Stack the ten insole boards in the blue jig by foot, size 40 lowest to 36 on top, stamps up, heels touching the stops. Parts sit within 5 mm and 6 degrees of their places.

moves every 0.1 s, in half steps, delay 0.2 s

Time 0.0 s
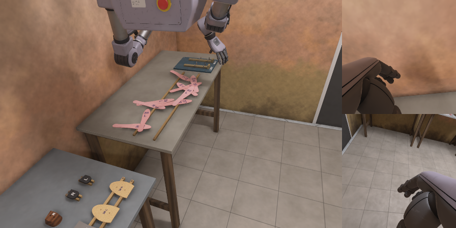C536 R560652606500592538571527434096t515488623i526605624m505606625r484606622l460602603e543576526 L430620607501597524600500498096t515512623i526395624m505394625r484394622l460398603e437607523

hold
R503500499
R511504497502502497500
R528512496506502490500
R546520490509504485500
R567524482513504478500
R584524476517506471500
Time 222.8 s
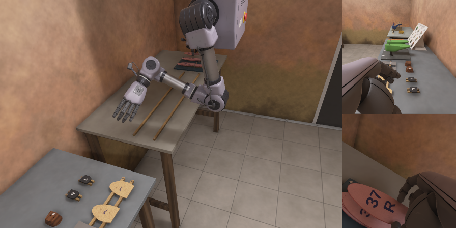C536 R532691709495600505549498587021t516521608i523571610m505544569r489541561l473539555e581629629 L433643466439579504513505599096t515512623i526395624m505394625r484394622l460398603e536645474

R498528499
R501526498
R504520498
R508514498
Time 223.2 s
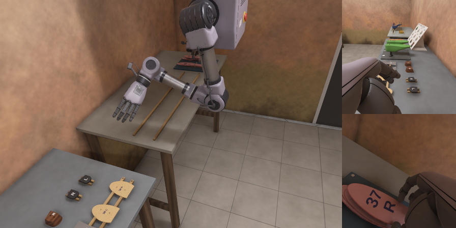C536 R532697709495600505549498587021t516521608i523571610m505544569r489541561l473539555e579631627 L433643466439579504513506599096t515512623i526395624m505394625r484394622l460398603e536645474

R508506498
hold
R504500498
R504500498500502500500
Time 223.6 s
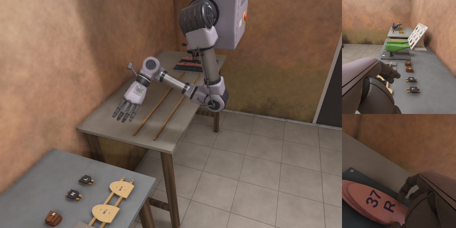C536 R533699709495600505549498587021t516521608i523571610m505544569r489541561l473539555e578631626 L433643466439579504513505599096t515512623i526395624m505394625r484394622l460398603e536645474

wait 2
Rt500502499i500498499
Rt500499500i500499500
Ri500501500
Rt500499500
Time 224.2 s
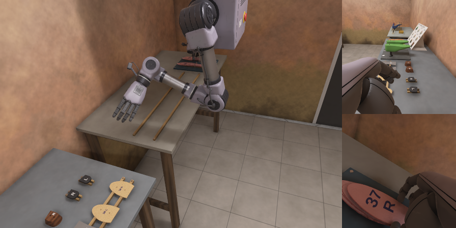C536 R533699709495600505550498587021t516521608i523572610m505544569r489541561l473539555e579631626 L433643466439579504513505599096t515512623i526395624m505394625r484394622l460398603e536645474

Rt500499500i500502500
Rt500497500i501504500m500500501r500500501l500500501
Rt500495500i501505500m500500503r500499503l500499503
Rt499496500m500500504r500499504
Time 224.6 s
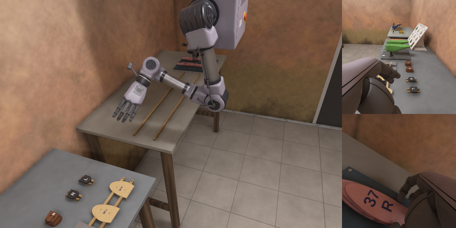C536 R534699709495600505550498587023t516520608i523573610m505544569r489541561l473539555e579631626 L433643466439579504513505599096t515512623i526395624m505394625r484394622l460398603e536645474

Rm500500504l500499503
Rr500500502
R500498500
R500494500m500500501r500500501l500500501
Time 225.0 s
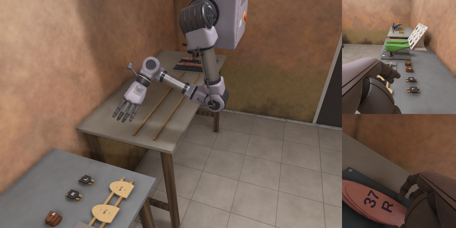C536 R534699709495600505550498587030t515516608i524578610m505544573r489540565l473538559e579631626 L433643466439579504513505599096t515512623i526395624m505394625r484394622l460398603e536645474

R500480500
R500460500
R497448493501494498500
R494446483501486494500
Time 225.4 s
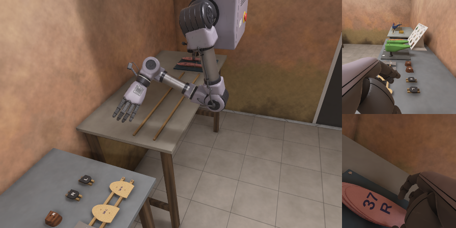C536 R533695709495600505550498587030t515516608i524578610m505544574r489540566l473538560e581630628 L433643466439579504513505599096t515512623i526395624m505394625r484394622l460398603e536645474

R489456468503478488500
R485468458505472484500
R482478452508466484500
R484482449509466482500
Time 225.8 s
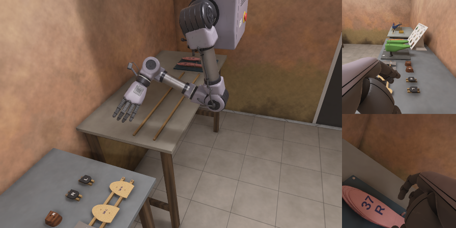C536 R532685703501600508537492593030t515516608i524578610m505544574r489540566l473538560e588628627 L433643466439579504513505599096t515512623i526395624m505394625r484394622l460398603e536645474

R483482450509466485500
R483482450511466486500
R484482449511464486500
R484484449513466487500
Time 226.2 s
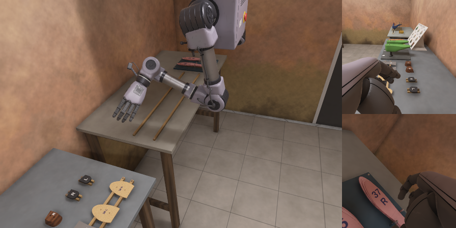C536 R528681693510598517511482598030t515516608i524578610m505544574r489540566l473538560e593630620 L433643466439579504513505599096t515512623i526395624m505394625r484394622l460398603e536645474

R483482450513466487500
R484482449514466488500
R486482450515466490500
R486482450515466490500
